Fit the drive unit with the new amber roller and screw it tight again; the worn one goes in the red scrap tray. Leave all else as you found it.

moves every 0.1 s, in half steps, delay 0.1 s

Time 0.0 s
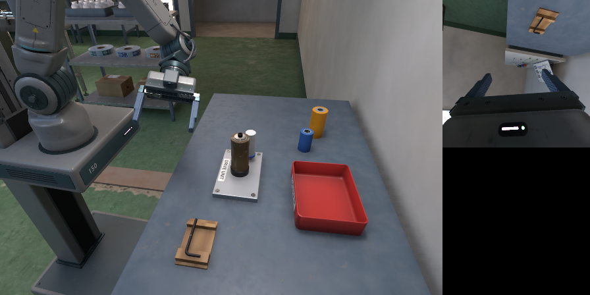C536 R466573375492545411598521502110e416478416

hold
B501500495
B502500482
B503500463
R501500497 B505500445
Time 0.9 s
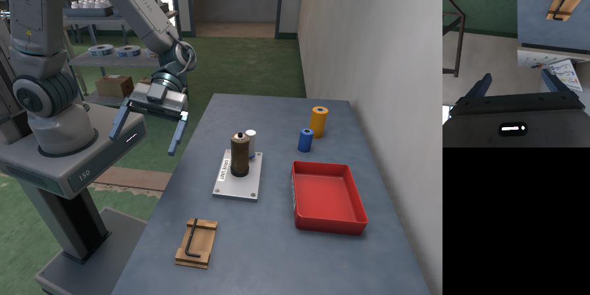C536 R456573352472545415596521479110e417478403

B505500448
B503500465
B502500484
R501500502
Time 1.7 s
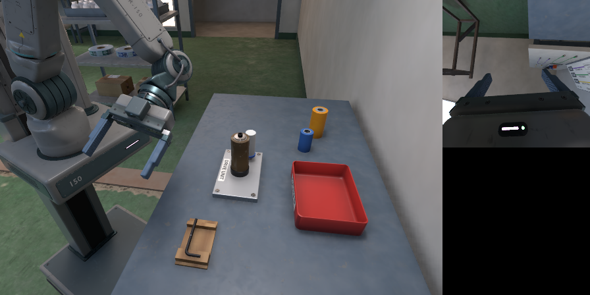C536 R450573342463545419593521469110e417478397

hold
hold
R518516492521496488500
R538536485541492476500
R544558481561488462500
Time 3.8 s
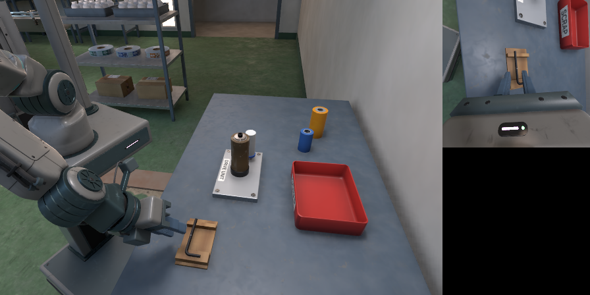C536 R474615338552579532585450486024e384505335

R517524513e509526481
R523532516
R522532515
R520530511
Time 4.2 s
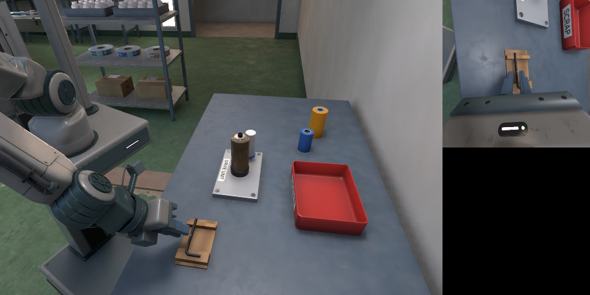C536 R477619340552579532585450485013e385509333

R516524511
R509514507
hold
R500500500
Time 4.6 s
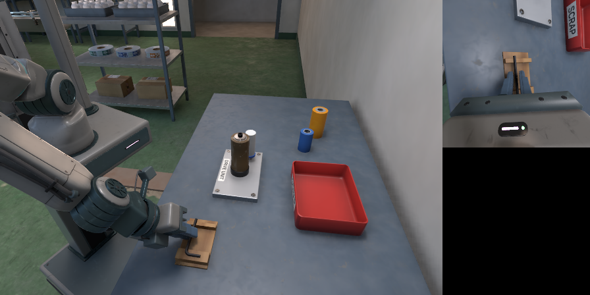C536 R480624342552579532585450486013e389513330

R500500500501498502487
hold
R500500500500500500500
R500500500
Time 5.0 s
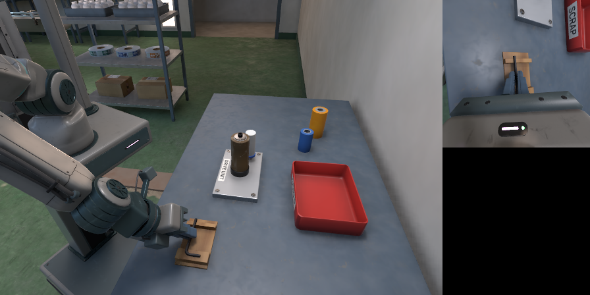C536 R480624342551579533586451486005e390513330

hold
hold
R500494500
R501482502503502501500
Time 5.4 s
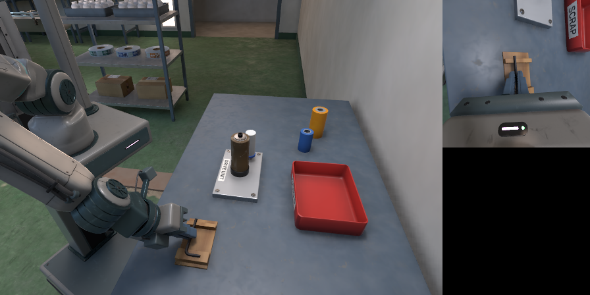C536 R480624342552579533586450486005e390513330

R510452513510508501500
R522424529523518503500
R538410552541532506500
R551412572556544509500
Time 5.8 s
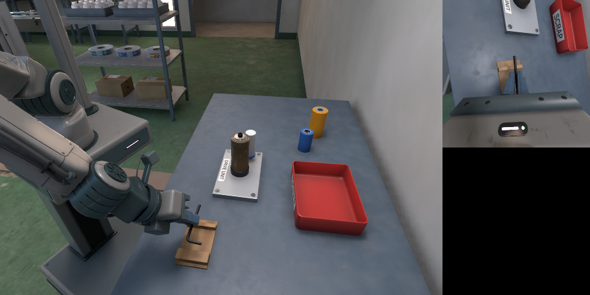C536 R484610348554575538584456468005e388506335

R562420582568550513500
R565426587575550517500
R567430591578548519500e526502501
R566432593580546522500e530506499
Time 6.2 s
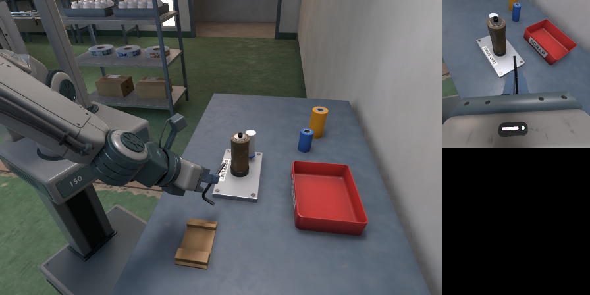C536 R495596363561562550571487431005e390504337

R567432591581542527500
R567432591583538528500
R566432589584532529500
R562436586581528531500
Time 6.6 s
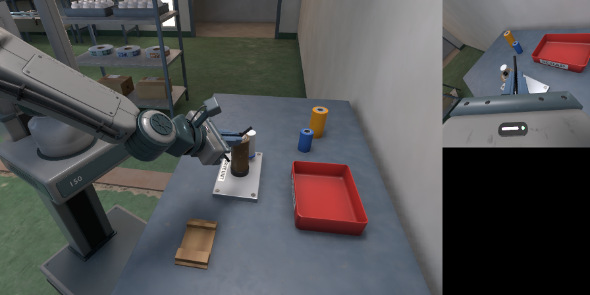C536 R510581384567538563542550425005e399507336

R550458570566520526500
R536482550548512518500
R519498524527506510500
hold
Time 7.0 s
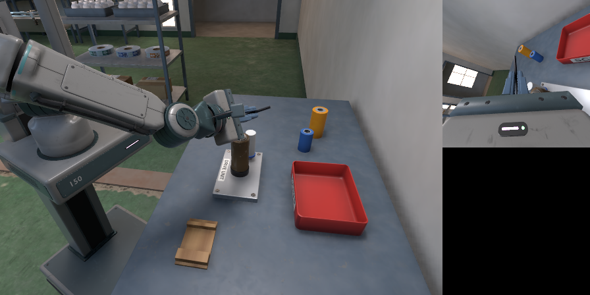C536 R518575395569525568527579444005e405513333

hold
hold
R499514498
R499524498499500498500
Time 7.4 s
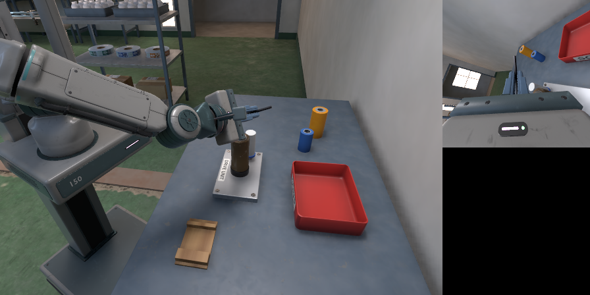C536 R518575395569524568526580445005e406514332

R501522497
R501512497
R500508500
R498508501
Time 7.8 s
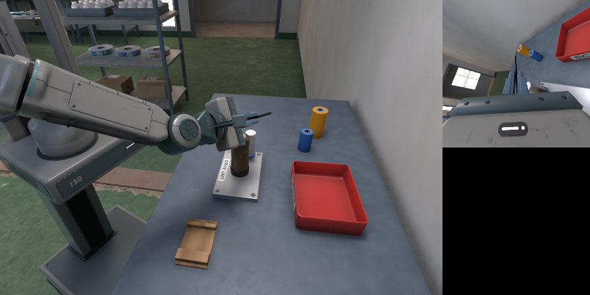C536 R518579395569524568526579445005e407518330

R497506499
R496506500
R496504500498500501500
R496506500500498507500
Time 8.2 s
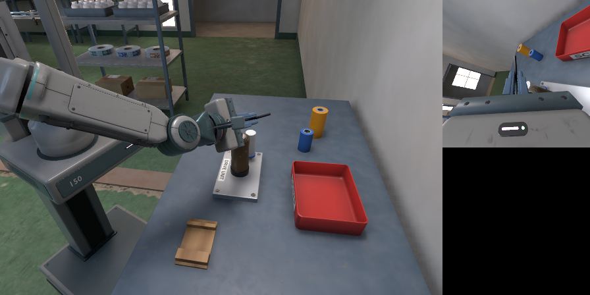C536 R518580395569524568526580446005e406519330

R505514501503494526500
R513520499506492543500
R518526494508502553500
R515526489507516552500
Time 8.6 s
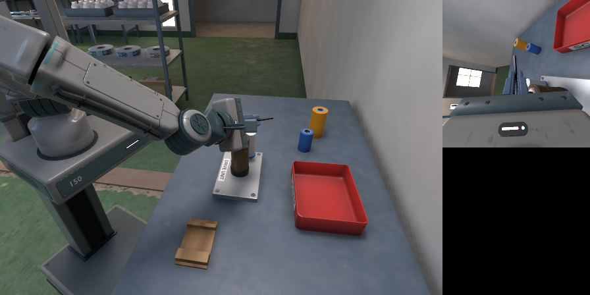C536 R520582395560536572507586450005e416507342

R511518491504512535500
R506512499500498516500
hold
hold
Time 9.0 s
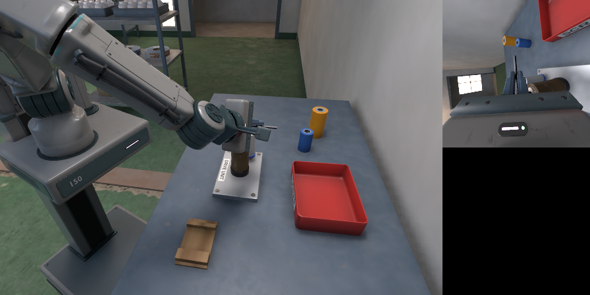C536 R521585394555545571492587452005e420503347

R502500499
R502500499500500500500
hold
hold
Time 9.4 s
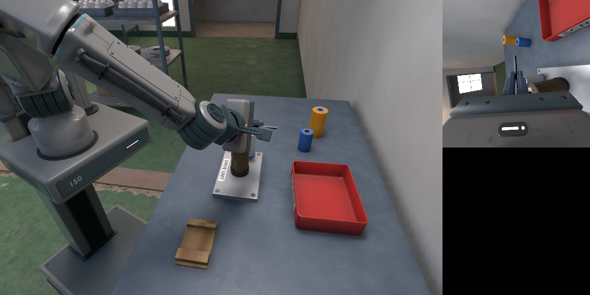C536 R522585394554545571491587452005e421503348

R502500499499500498512
hold
hold
hold
R499498498
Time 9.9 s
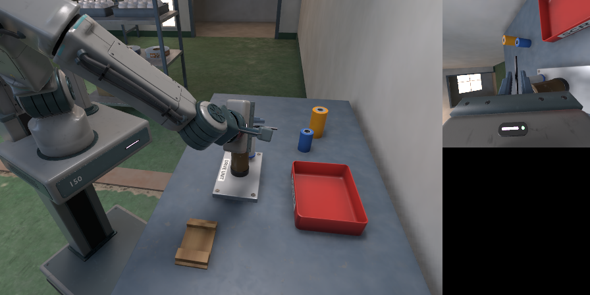C536 R522585394555545571492587451017e421504348

R490492487
R481486476496498500500
R489494474473492505500
R505506481447482508500
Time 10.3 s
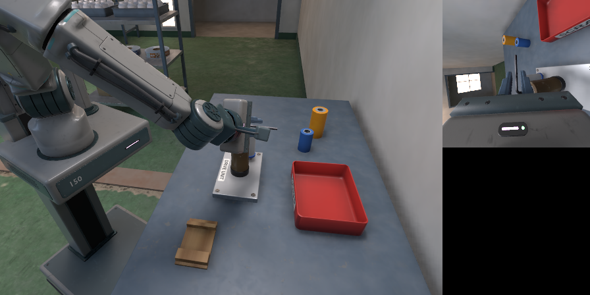C536 R519584391554547570492586449017e419502348

R516510488431472513500
R517510485427468515483
R519510484427464517500
R519512489429460521500
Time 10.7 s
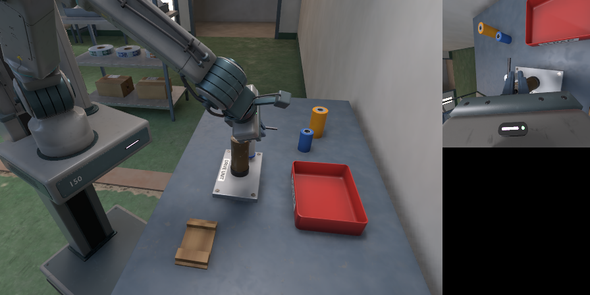C536 R523586387534582545502547412000e428491371

R518512492432456526500
R518512492437456530500
R518512494444460531500
R516512500455468526500
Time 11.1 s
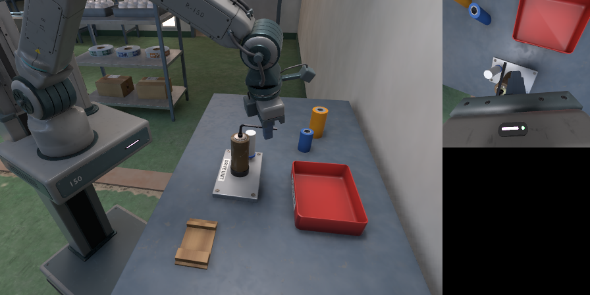C536 R526588386511598515523512403000e438492383

R511508519475480517500
R508502537491492508500
R503500549
R497500555
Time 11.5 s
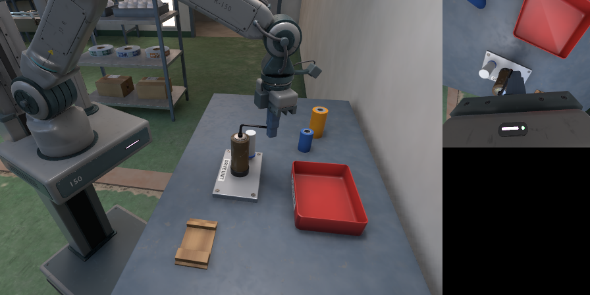C536 R528589391500600499533499406000e446497393

R489502569
R475504580
R442506583501498502500
R412502572
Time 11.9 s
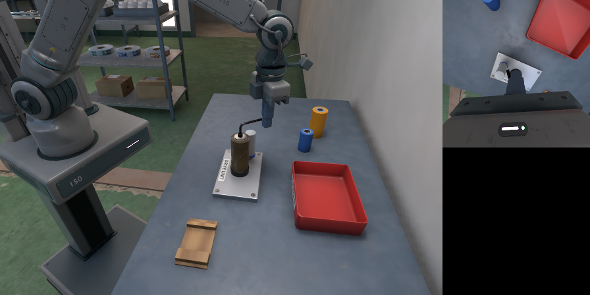C536 R525589403500600499533499406000e445495397

R387500536
R377500496
R393500440
R428498401
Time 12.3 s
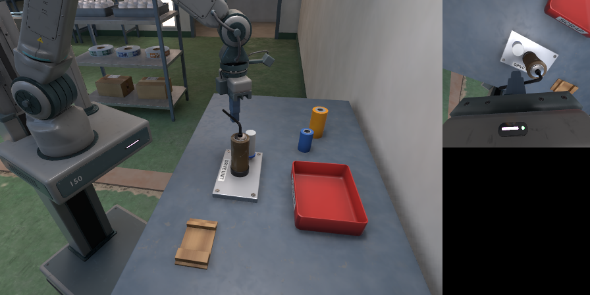C536 R500590405501600499534499406000e427482400

R485498379
R537500385
R589500427
R616500476
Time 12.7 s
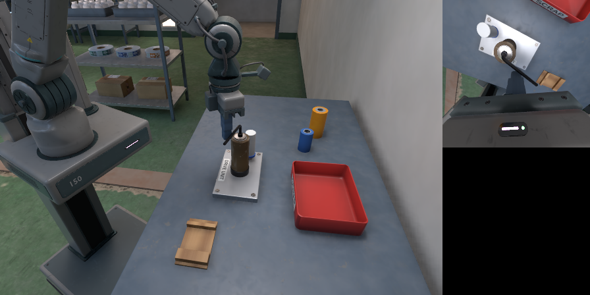C536 R502589385500600500534500406000e426483394

R609500543
R578500589
R519498616
R462498613
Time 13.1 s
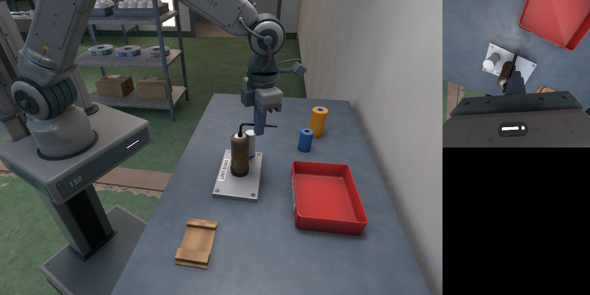C536 R521589395500600500534500406000e441492394

R409498574
R383498522
R393500456
R423500408
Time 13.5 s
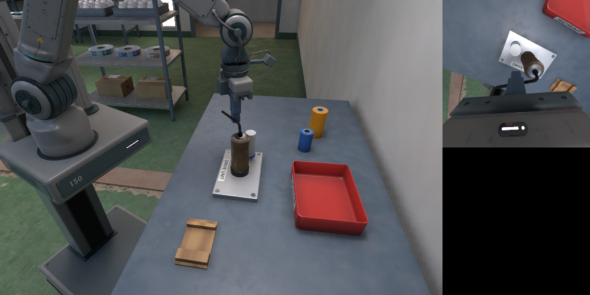C536 R501589405501600499534499406000e427482400

R483500385
R538498390
R590500429
R615500479
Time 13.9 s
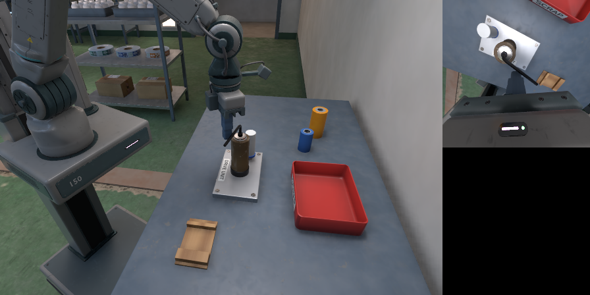C536 R503589385500600500534500406000e426483394

R607500544
R576500590
R516498614
R460498609
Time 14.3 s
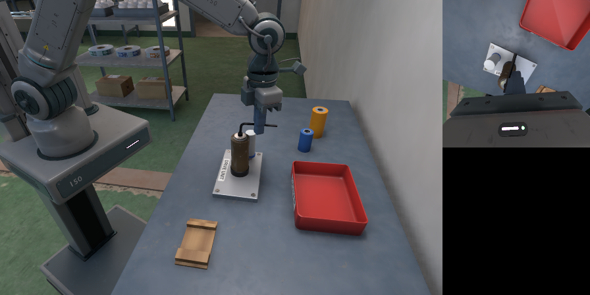C536 R520589398500600499534500406000e441492397

R409498570
R385498521
R393500456
R425500407
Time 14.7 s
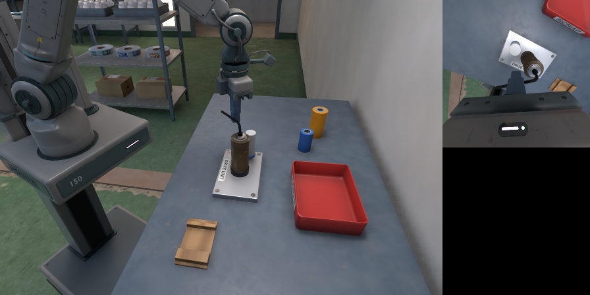C536 R503589406501600499534499406000e431484401

R485500384
R540498391
R591500430
R615500479
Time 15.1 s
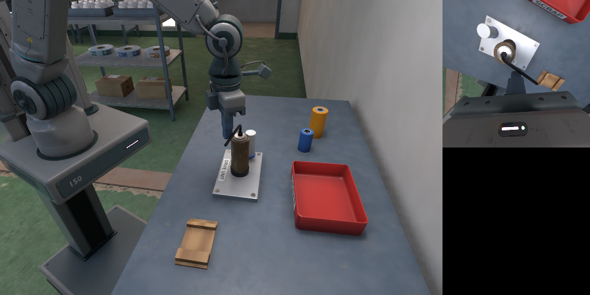C536 R506589384500600500534500406000e430485393

R606500538
R577500573
R538498580
R511498563503502498500
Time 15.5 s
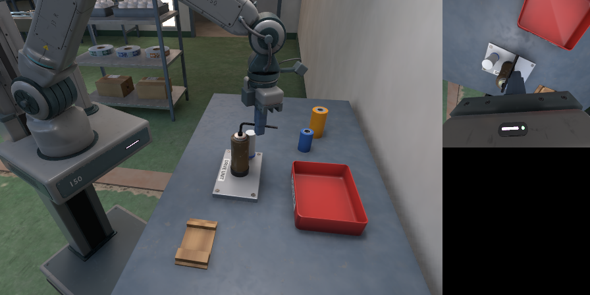C536 R522589393500600500534500406000e441492394

R502494524526504501500
R507488491553504504500
R503484477576506507500
R495480487587508507500
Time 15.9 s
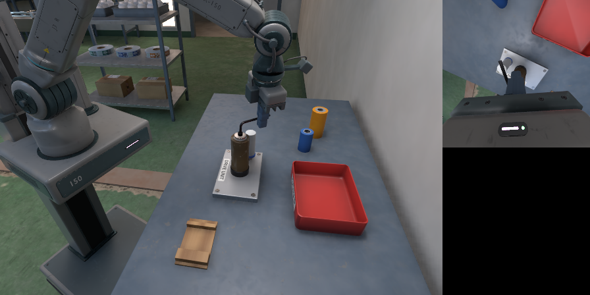C536 R523587397498597523531522408000e442494390

R489478497593508508500
R489478497591506509524
R491482496579506509500
R492484498562504508500
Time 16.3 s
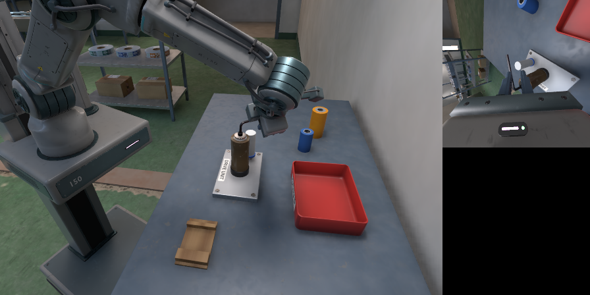C536 R521583396495562579523577441024e444510363

R495488499537502504500
hold
hold
hold
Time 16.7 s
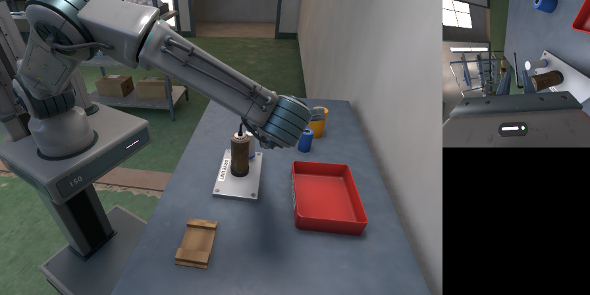C536 R520581396494548588521586454024e445515357

R500502500
hold
R499502503
hold
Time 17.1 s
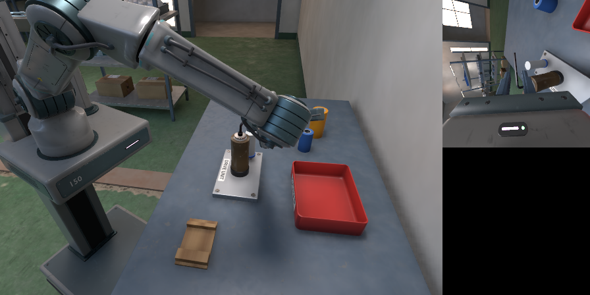C536 R520581396494548587521586454024e445515357

hold
hold
R498508517502500499489
R496518533504498500500
R496520537
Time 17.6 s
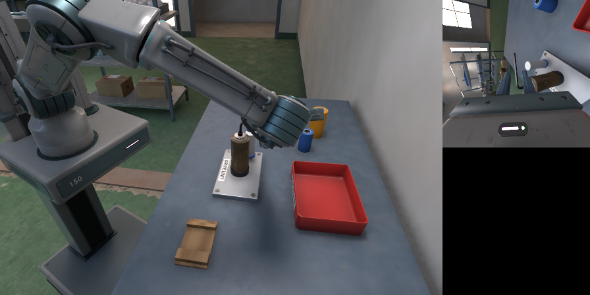C536 R520582398494547588521587455013e445515358

R499514526
R498506513
hold
hold
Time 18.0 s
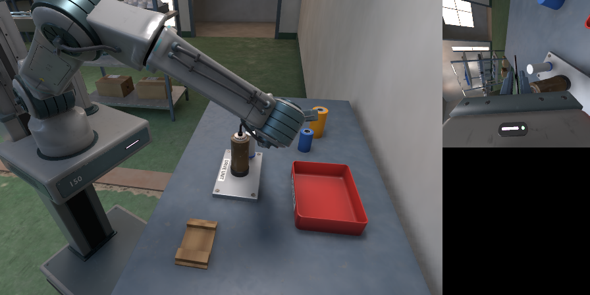C536 R519585403493546588522587456013e446515358

R500500500500500500487
R500500500
hold
hold
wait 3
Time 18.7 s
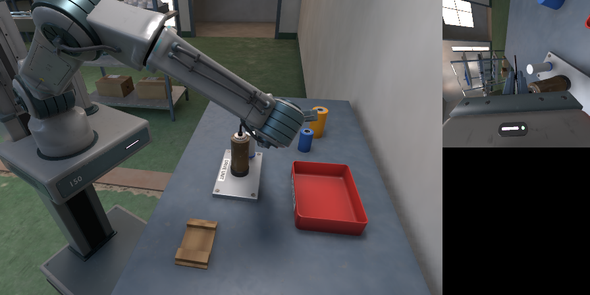C536 R519585403493546588522587456005e446515358

hold
R502498499
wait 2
R499490498
R497480495498500497500
R481470472491496480500
R463472445480490458500
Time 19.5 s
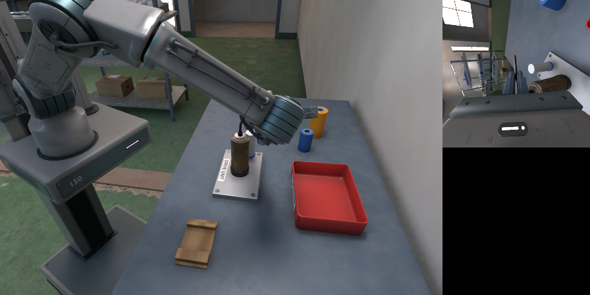C536 R519583402494547588523586455005e445514359

R445500421472484440500
R435536408465480432500
R432562400462476432500
R434568399458474432500
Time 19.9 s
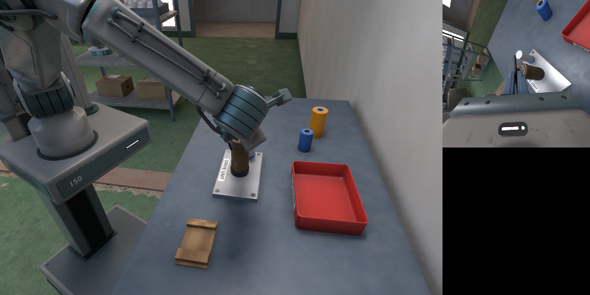C536 R507587383511565575565552445005e426501354

R435570401454472434500
R434568404452470438500e425484474
R434568404450468441500
R436566403449466444500
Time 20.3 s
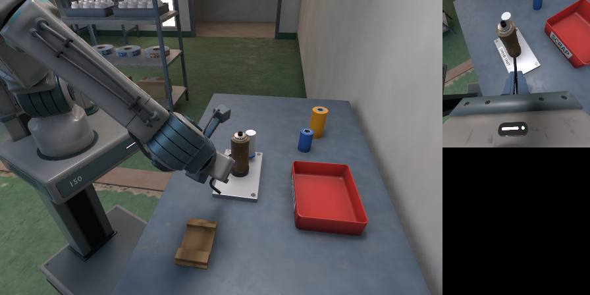C536 R494601363531577556588500452005e410498348

R435566401445466446500
R437564405446468451500
R450560427454474462500
R470554453470484476500
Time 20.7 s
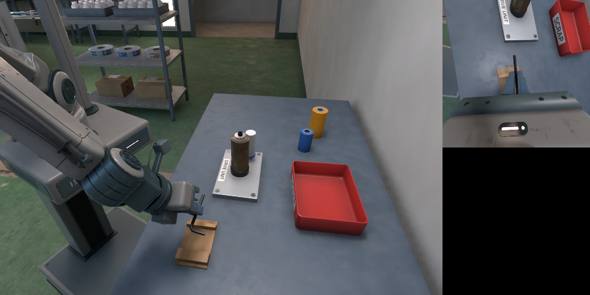C536 R482614344548580536587456480005e392504337

R487534478484492489500
R496514493
hold
hold
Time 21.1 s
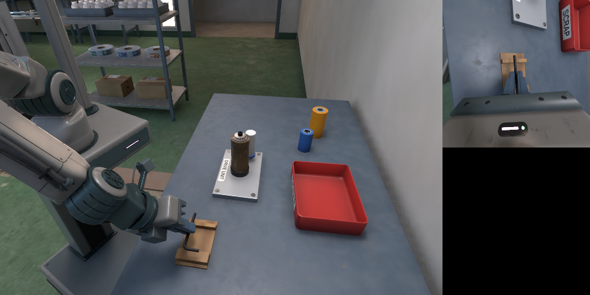C536 R480619342551580532586450486005e389508333

R500512500503500501500
R500526500504498502500
R501528502
R501522502
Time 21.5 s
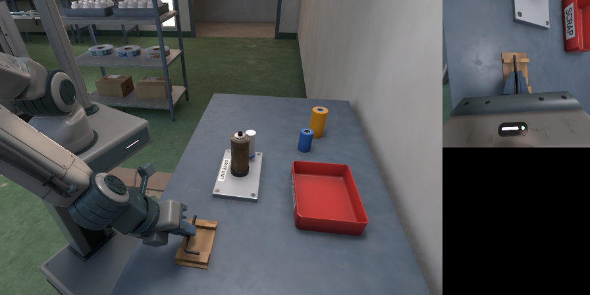C536 R480623342550580534586452486005e391511331

hold
R499504498498500501510
R500500500500500500508
hold
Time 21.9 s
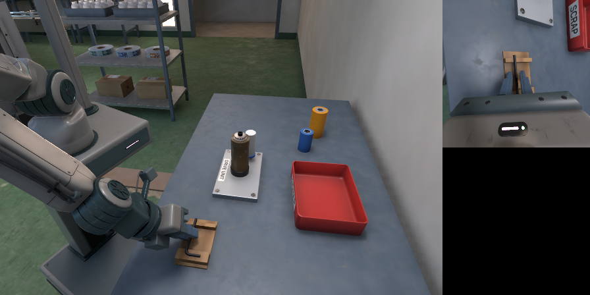C536 R480624342550580533586452486013e391512331

hold
hold
R500500500
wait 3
R494490497
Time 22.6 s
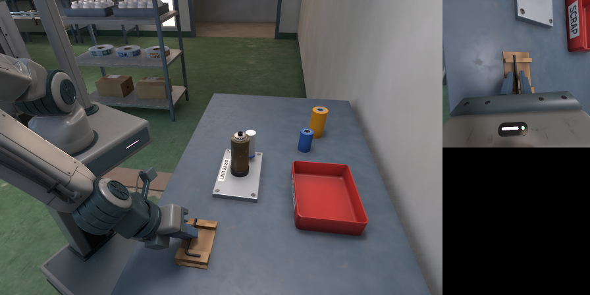C536 R480624342550580534586452486013e391512331

R488478495504504502500
R490460506525526515500
R498446524549550532500
R515446542561570545500
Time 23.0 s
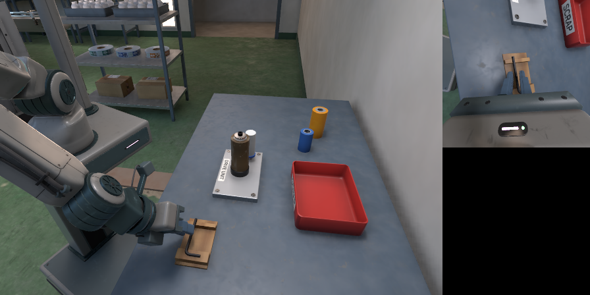C536 R478617343548579538586465464013e391506335

R527454554565578555513
R533460560563584560500
R535460560561586564500
R533458560555588565500
